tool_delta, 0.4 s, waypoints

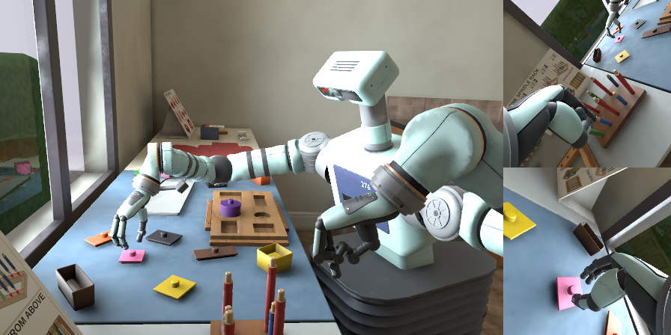R -256 402 791, 0 100 0, -61 0 -79, 27, tips 13 20 104, 20 59 105, 5 59 105. L 121 246 426, 0 100 0, 99 0 -12, 0, tips 18 -37 68, 14 -41 105, 5 -37 63. Base. Camera 1247, 1 26 97, 100 -5 0

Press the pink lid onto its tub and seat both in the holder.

R500500522500500500491t500502500i500499500m500498500 L500500500t500500500i499499500m500500500 B500500500
